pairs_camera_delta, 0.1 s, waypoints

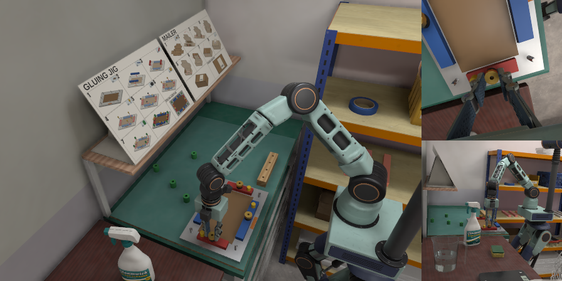R 5 330 1089, 2 79 62, 88 28 -38, 27. Base. Camera 1010, -3 -79 -62

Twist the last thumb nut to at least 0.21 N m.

position x=-1 y=+1 z=-1 rotation rx=+1.0 ry=+30.7 rz=+24.0 grip=-27 | base forward=+0 left=+0 turn_left=+0.0
